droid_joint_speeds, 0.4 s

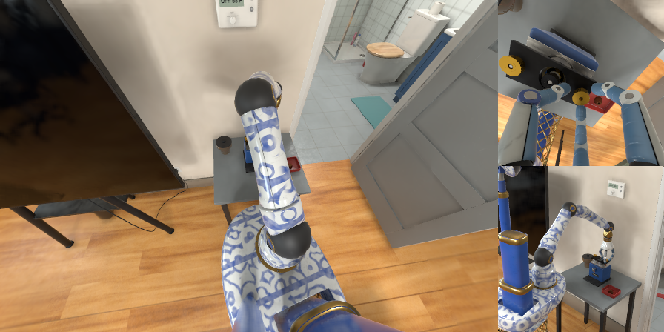R joints -4 45 -35 87 29 57 65, 553 -173 844, 0 0 -100, -25 -97 0, 38, tips 0 -27 147, 23 14 146, -24 14 147. Torso joints 465. Base. Camera 7 127 1477, 53 -19 -83, -34 -94 0

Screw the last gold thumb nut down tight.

[0.32, -0.12, 0.50, 0.00, -0.40, -0.10, -1.83, 0.73, 0.000, 0.000, 0.000, 0.000, 0.000, 0.000, 0.000, 0.000, 0.000, 0.000, 0.000, 0.000, 0.000]
